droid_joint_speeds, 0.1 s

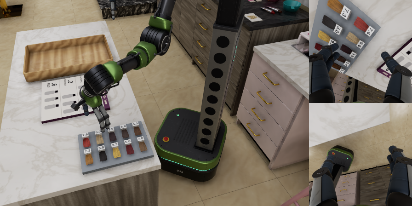R joints 2 39 51 36 -108 65, 663 -178 97, 2 1 -100, 47 -88 0, 126, tips 0 -75 146, 12 74 147, -12 74 147. L joints 80 26 74 39 -104 86, 238 739 99, -1 4 -100, 93 -37 -3, 102, tips 0 60 146, 12 -59 147, -12 -59 147. Torso joints 771. Base. Camera -258 1334 845, 29 -69 -67, -92 -38 0

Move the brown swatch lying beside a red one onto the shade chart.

[0.00, 0.00, 0.00, 0.00, 0.00, 0.00, 0.00, 0.000, 0.000, 0.000, 0.000, 0.000, 0.000, 0.000, 0.000, 0.000, 0.07, -0.18, 0.34, -0.13, 0.19, 0.31, 0.35, 0.000, -0.027, 0.001, 0.000, 0.026, 0.000, 0.000, 0.026, 0.000, 0.000, 0.000, 0.000, 0.00]
